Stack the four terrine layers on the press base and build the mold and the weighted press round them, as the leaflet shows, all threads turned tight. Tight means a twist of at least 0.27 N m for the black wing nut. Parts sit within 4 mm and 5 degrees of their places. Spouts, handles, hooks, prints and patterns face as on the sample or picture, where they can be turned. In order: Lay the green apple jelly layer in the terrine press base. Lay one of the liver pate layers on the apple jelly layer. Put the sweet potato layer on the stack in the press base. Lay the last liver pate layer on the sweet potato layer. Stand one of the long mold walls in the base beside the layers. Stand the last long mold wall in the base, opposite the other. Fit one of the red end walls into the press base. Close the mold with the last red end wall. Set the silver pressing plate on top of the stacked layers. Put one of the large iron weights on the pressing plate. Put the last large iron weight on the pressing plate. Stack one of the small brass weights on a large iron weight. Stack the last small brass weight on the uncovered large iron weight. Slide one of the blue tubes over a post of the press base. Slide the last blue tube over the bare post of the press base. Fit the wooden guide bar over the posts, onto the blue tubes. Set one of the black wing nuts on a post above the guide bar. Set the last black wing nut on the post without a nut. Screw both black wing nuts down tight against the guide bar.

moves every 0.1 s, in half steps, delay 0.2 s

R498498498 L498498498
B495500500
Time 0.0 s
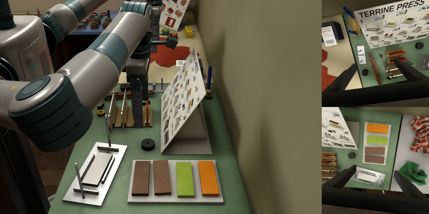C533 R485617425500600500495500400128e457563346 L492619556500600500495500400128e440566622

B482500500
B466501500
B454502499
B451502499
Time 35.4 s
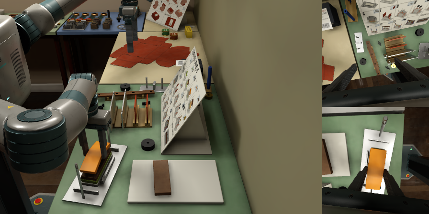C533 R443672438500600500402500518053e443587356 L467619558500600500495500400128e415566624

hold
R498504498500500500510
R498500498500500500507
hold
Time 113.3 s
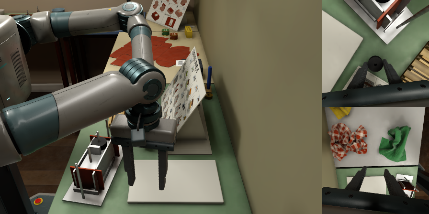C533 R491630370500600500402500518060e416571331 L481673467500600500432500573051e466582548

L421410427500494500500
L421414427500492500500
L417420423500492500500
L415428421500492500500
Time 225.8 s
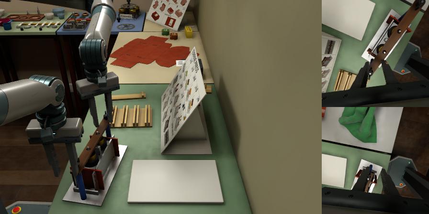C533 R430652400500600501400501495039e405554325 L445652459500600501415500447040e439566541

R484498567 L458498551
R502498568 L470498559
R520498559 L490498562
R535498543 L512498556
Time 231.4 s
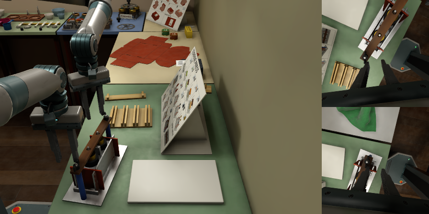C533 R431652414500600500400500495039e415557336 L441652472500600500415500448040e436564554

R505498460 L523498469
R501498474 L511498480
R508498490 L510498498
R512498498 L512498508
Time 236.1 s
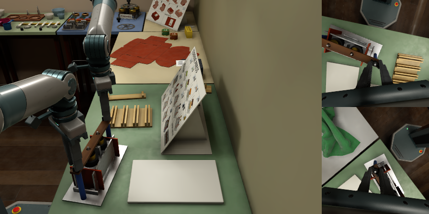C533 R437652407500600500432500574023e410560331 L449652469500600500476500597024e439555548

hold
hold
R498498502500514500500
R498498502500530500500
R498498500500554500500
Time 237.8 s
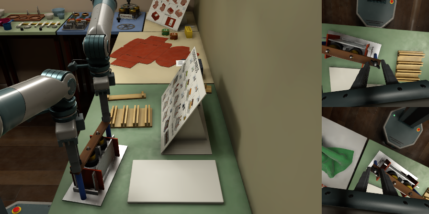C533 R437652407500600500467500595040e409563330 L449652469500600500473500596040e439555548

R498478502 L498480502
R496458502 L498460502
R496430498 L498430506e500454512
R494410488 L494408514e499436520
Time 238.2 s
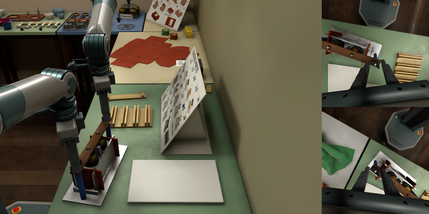C533 R437649407500600500466500594040e409560330 L449649469500600500470500595040e439554549

R487400468 L489398534
R476404449 L482404557
R472408431 L478410575500500500500
R468414423 L477416585
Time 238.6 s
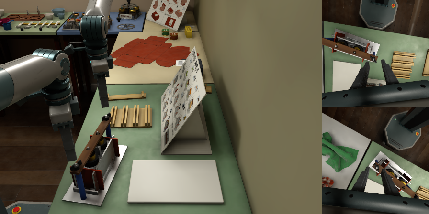C533 R436634402500600500466500594040e405552324 L448633474501600500470500595040e438543555

R469420419 L477422587
R470426423 L479426585
R476440437 L482440569
R481456455 L486456550
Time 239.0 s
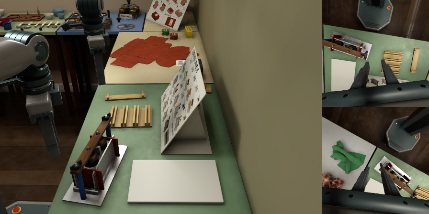C533 R430618387501600501466500594040e392544313 L444618490501600500470500595040e431534570

R489476474e480480489 L491476528
Re494488496 L496488514e494490508
R498496498 Le500492498
L498498502
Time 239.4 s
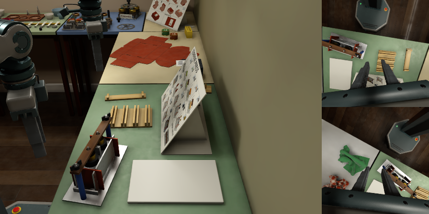C533 R429614383500600501466500594040e386541309 L443614494501600500470500595040e427531577

hold
hold
hold
hold
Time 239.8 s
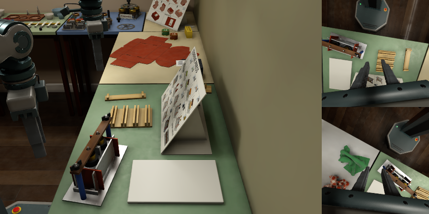C533 R429614383500600500466500594040e386541309 L443614494500600500470500595040e427530576

hold
hold
hold
L496498500
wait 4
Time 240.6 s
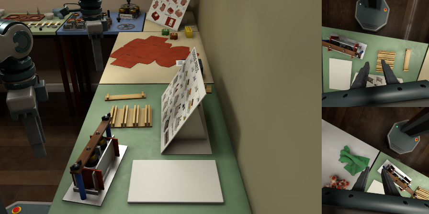C533 R429614383500600500466500594040e386541309 L443614494500600500470500595040e427530576

hold
hold
hold
hold
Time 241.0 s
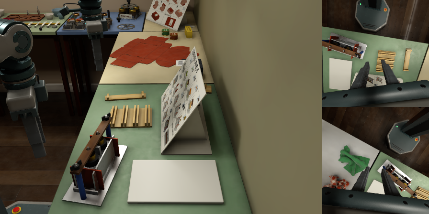C533 R429614383500600500466500594040e386541309 L443614494500600500470500595040e427530576

hold
hold
hold
hold
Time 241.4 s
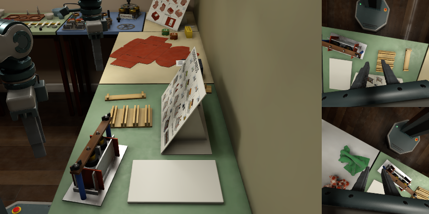C533 R429614383500600500466500594040e386541309 L443614494500600500470500595040e427530576

done
